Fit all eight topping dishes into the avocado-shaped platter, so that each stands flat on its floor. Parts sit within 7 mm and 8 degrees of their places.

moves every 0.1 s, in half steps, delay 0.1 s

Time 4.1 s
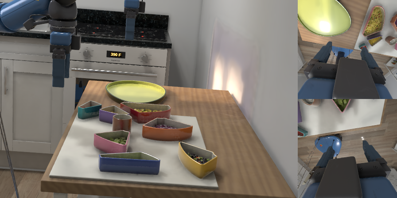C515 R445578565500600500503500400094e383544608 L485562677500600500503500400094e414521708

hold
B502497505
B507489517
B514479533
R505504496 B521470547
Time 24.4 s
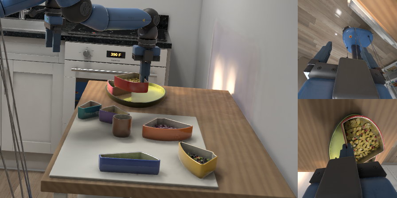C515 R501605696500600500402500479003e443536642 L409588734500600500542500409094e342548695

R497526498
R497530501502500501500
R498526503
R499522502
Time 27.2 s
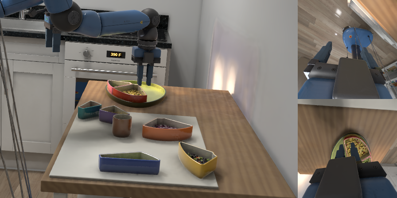C515 R501603677500600501403500476022e437542631 L409588734500600500542500409094e342548695

R501502394498488499500
R503500395500488500500
R502500397500488500500
R502500397498488499500
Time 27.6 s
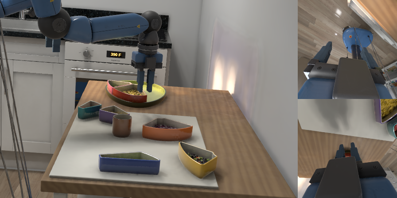C515 R501604656500600501405500468022e430546620 L409588734500600500542500409094e342548695

R503500395497486501500
R503500395497486501500
R503500395500488500500
R504500398500488500500
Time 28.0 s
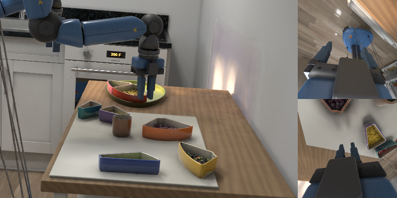C515 R502604630500600500410500457022e425548613 L409588734500600500542500409094e342548695

R502500397498488499500
R502500397498488499500
R503500395497488501500
R503500395497488501500
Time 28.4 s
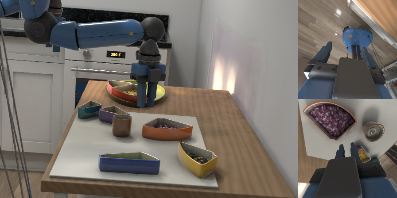C515 R503604607500600501414500449022e423549609 L409588734500600500542500409094e342548695

R505500396500488500500
R505500396500488500500
R503498395498486499500
R503498395498486499500
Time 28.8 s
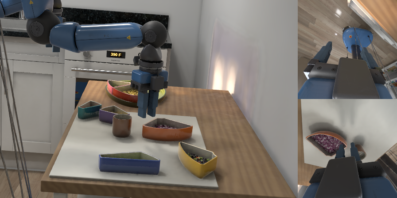C515 R503604584500600501419500441022e426548604 L409588734500600500542500409094e342547695

R503500395498488499500
R505500396497488501500
R504500398499488502500
R504500398500488500500
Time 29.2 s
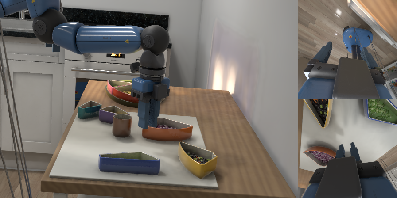C515 R504604564500600500425500434022e431546597 L409588734500600500542500409094e342548695

R502502404498488499500
R501504417498488499500
R500508436498488499500
R500510455500490500500
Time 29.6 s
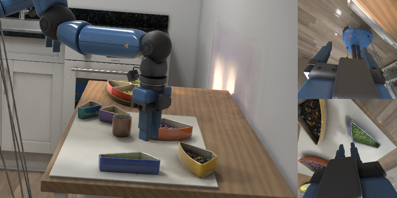C515 R504605541500600501432501427022e438542587 L409588733500600500542500409094e342548695

R502510475
R502508489497498501500
R499506497
hold
